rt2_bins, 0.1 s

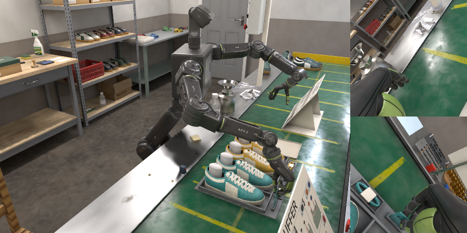R 490 -518 74, -18 -21 -96, 98 -15 -15, 0, tips 15 38 125, 21 52 124, 2 49 122, -10 40 66, -22 39 60. L 517 305 143, -3 -2 -100, 76 -65 -1, 94, tips 15 7 124, 21 -101 126, 4 -101 125, -13 -102 121, -28 -99 105. Base. Camera 356 -1493 837, -26 87 -43, 96 28 -1

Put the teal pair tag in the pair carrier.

0 127 127 127 135 126 129 255 128 128 128 128 128 128 128 128 128 128 128 128 128 128 128 128 128 128 128 128 128 5 128 128 128 128 128 128 128 128 128 128 128 128 128 128 128 128 128 128
